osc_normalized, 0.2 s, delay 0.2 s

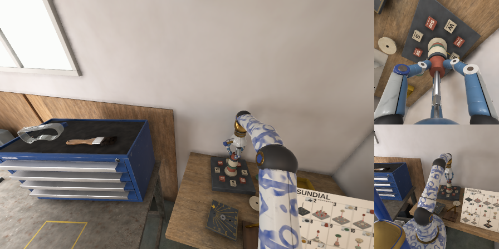R 652 22 197, 0 -3 -100, 99 12 0, 28, tips 0 -21 146, 20 12 146, -20 11 146. Base. Camera 27 171 771, 82 19 -53, 23 -97 0

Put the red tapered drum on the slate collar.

[0.000, 0.000, 0.000, 0.000, 0.000, 0.000, 0.53, 0.000, -0.013, 0.002, 0.012, 0.010, 0.001, -0.007, 0.002, 0.001, 0.000, 0.000, 0.000]
